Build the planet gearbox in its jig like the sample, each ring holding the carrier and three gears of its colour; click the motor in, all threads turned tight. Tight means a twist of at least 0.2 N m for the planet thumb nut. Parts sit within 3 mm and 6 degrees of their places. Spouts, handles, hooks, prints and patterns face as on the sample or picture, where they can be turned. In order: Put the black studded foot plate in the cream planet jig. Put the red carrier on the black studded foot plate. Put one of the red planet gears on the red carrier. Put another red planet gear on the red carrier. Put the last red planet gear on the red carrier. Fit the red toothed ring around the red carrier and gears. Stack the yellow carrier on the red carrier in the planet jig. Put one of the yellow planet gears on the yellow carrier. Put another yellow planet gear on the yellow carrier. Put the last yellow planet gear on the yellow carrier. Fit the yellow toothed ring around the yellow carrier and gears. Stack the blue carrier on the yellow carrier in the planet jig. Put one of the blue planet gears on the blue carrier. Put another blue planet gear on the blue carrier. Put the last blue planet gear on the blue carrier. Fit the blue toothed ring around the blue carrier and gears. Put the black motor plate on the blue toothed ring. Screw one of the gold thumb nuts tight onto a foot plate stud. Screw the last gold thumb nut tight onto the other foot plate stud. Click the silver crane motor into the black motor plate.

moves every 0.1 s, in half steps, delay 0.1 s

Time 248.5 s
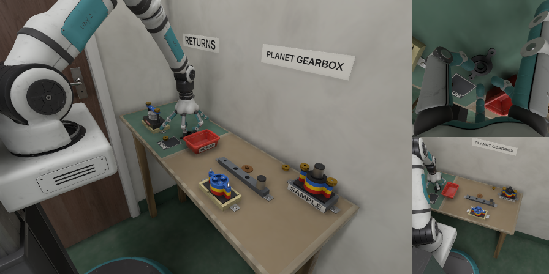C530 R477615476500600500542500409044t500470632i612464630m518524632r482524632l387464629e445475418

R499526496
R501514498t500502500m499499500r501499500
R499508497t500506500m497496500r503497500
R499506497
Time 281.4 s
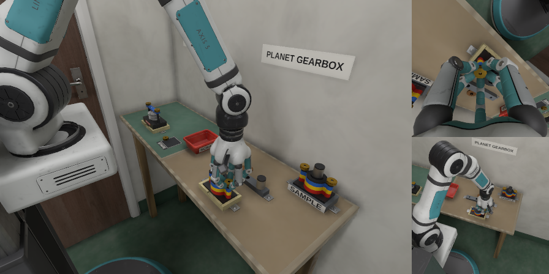C530 R513602372500600500475500597021t500481645i518494645m511515645r490515645l482494645e458455364

R499496497500608500500
R499496497500608500500
R501496498500608500500
R501498498500608500500
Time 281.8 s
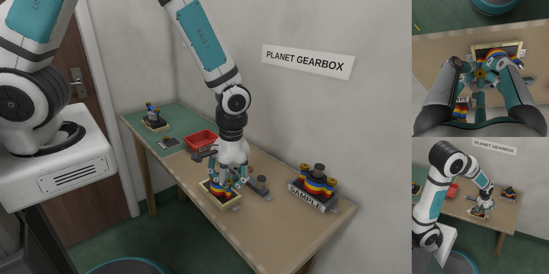C530 R513602372500600500551500586021t500481645i518494645m511515645r490515645l482494645e458455364

R498498499500608500500
R498498499500608500500
R499496497500608500500
R499496497500608500500
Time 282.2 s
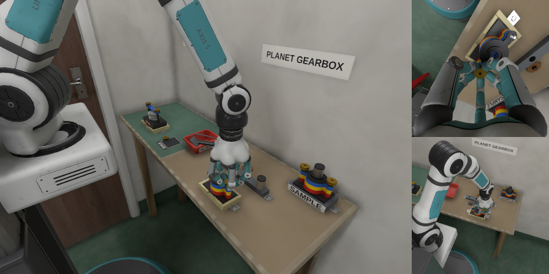C530 R513602372500600500594500533021t500481645i518494645m511515645r490515645l482494645e458455364

R499498497498608499500
R500498500498608499500
R500496500500610500500
R499496497500610500500
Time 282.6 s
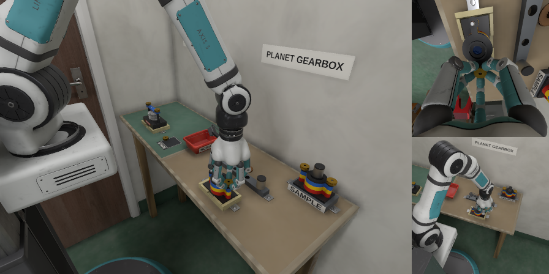C530 R513602372500600499585500447021t500481645i518494645m511515645r489515645l482494645e458455364

R499498497500608500500
R499498497501608498500
R499496497501608498500
R498496499500608500500
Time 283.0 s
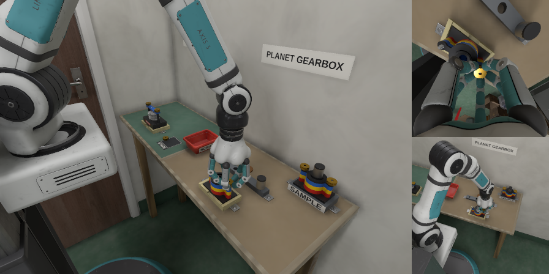C530 R513602372500600500521500402021t500481645i518494645m511515645r489515645l482494645e458455364

R498498499500608500500
R501498498500608500500
R499496497500608500500
R498496499500608500500
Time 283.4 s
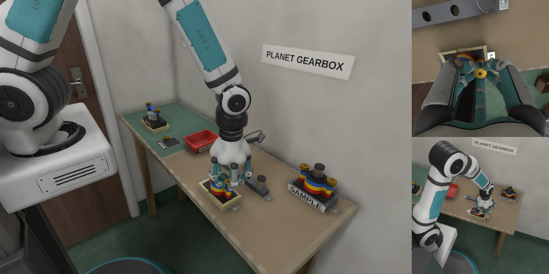C530 R513602372500600500444500417021t500481645i518494645m511515645r489515645l482494645e458455364

R498496499500600500500t500506497i492503496m495493496r505492496l509502496
R499496497500564500500t500502499i497501499m498497499r502497499l503501499
R499494497500516500500t500499500i501500500m500501500r500500499l500500499
R501494498500460500500r500500499l500500499
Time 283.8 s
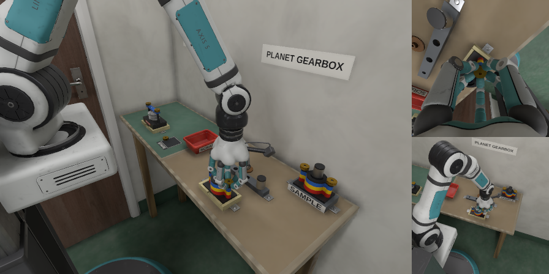C530 R513602372500600501405500469022t500481645i518494645m511515645r489515646l482494645e458454363

R500494500500416500500m500500499r500500499l500500499
R498496499500396500500t500499500i501500500m501500500r500501500l499500500
R498498499500392500500t500499500
R499500497500392500500m501500500
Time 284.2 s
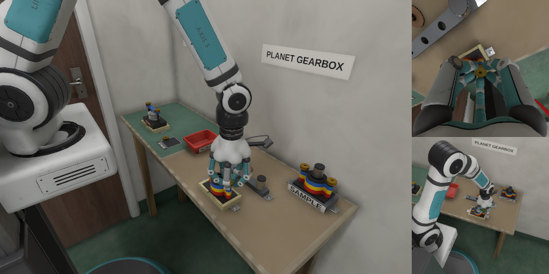C530 R513601372500600500431500428025t500480645i519494645m511517646r488516646l481494645e458454364

R499500497500392500500l501500500
R498498499500392500500
R498498499500392500500l501500500
R499498497502392501500
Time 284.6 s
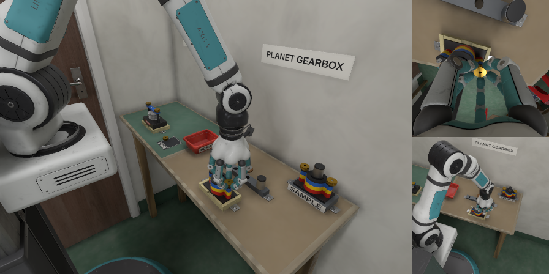C530 R513602372500600500504500400026t500479645i520494646m512517646r488517646l480493645e458454364

R499498497502392501500
R498498499500392500500
R498498499500392500500
R498500499500392500500
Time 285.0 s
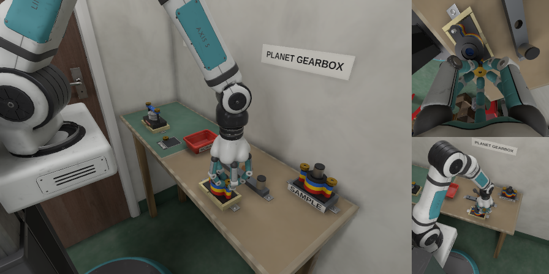C530 R513601372500600500574500433026t500479645i520494646m512517646r488517646l481493645e457454364

R499500497500392500500
R499498497500392500500
R499498497502392501500
R498498499502392501500
